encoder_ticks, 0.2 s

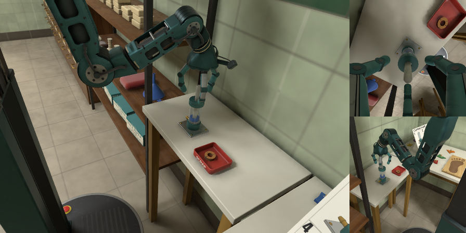R joints 4 7 115 13 -83 163, 464 0 152, 0 0 -100, -96 -28 0, 82, tips 0 -50 152, 42 24 153, -42 24 153. Torso joints 796. Base. Camera 138 -617 558, 30 75 -60, 94 -33 6
2090,2126,3355,2193,1098,3905,82,0,-50,152,42,24,153,-42,24,153,796,0,0,2048

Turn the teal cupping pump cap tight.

2095,2153,3439,2194,1006,3918,89,0,-53,152,46,27,153,-46,27,152,796,0,0,2048
